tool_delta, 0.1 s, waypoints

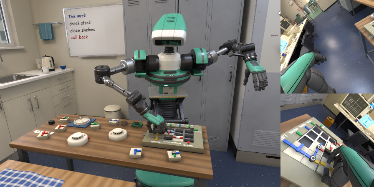R 72 451 812, 3 100 -1, 96 -3 -28, 5, tips 18 33 106, 18 60 108, 7 45 63, -10 43 55, -22 42 51. L 597 252 959, 1 100 0, 1 0 100, 96, tips 15 12 123, 21 -106 124, 4 -106 125, -13 -107 122, -28 -104 102. Base. Camera 1287, -1 28 96, 100 3 0

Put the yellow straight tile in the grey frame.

R501502502500499500495t500503498i501494497m500499501r500500500l501500500 L499500499500501499500 B500499500
